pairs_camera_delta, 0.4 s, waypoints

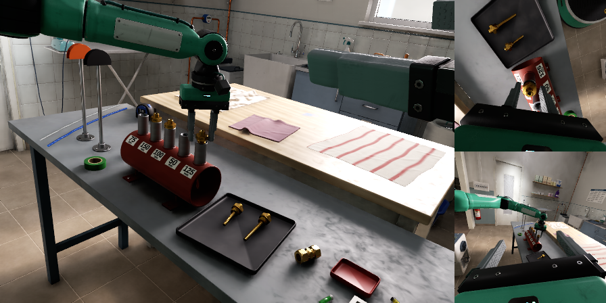R 112 -75 225, -48 -33 81, 85 -41 33, 110. L -64 -38 823, -11 91 40, -96 1 -29, 39. Camera 1291, 11 -91 -40

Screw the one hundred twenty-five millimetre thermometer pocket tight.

R: position x=+0 y=+0 z=+0 rotation rx=+0.1 ry=+0.1 rz=+0.1 | L: position x=+1 y=+0 z=+0 rotation rx=+5.7 ry=-49.2 rz=-21.5
